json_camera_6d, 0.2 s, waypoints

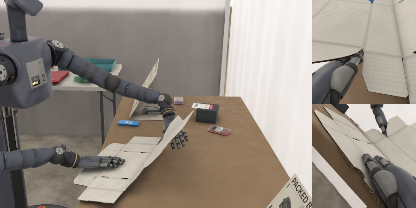R -228 307 1508, 42 82 38, 86 -50 13, 32, tips 56 103 76, 25 145 95, 2 155 99, -18 146 95, -40 123 85. L 77 189 1595, 19 97 16, -13 -14 98, 29, tips 54 -104 75, 26 -142 99, 4 -153 102, -18 -144 98, -40 -123 85. Base. Camera 1516, 1 -94 -33
{"right": {"position": [-0.228, 0.307, 1.508], "rotation": [-0.296, -0.275, 0.915, 0.858, -0.497, 0.128], "gripper": 0.032, "thumb": [0.056, 0.103, 0.076], "index": [0.025, 0.145, 0.095], "middle": [0.002, 0.155, 0.099], "ring": [-0.018, 0.146, 0.095], "little": [-0.040, 0.123, 0.085]}, "left": {"position": [0.077, 0.189, 1.595], "rotation": [-0.973, 0.211, -0.096, -0.127, -0.135, 0.983], "gripper": 0.029, "thumb": [0.054, -0.104, 0.075], "index": [0.026, -0.142, 0.099], "middle": [0.004, -0.153, 0.102], "ring": [-0.018, -0.144, 0.098], "little": [-0.040, -0.123, 0.085]}, "base": [0.000, 0.000, 0.000]}

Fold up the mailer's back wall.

{"right": {"position": [-0.231, 0.318, 1.512], "rotation": [-0.308, -0.267, 0.913, 0.874, -0.459, 0.161], "gripper": 0.017, "thumb": [0.059, 0.101, 0.078], "index": [0.026, 0.140, 0.101], "middle": [0.007, 0.147, 0.109], "ring": [-0.017, 0.143, 0.099], "little": [-0.040, 0.122, 0.086]}, "left": {"position": [0.037, 0.170, 1.592], "rotation": [-0.998, 0.051, 0.047, 0.037, -0.198, 0.980], "gripper": 0.029, "thumb": [0.054, -0.104, 0.074], "index": [0.027, -0.143, 0.096], "middle": [0.004, -0.153, 0.102], "ring": [-0.018, -0.144, 0.098], "little": [-0.040, -0.123, 0.085]}, "base": [0.000, 0.000, 0.000]}
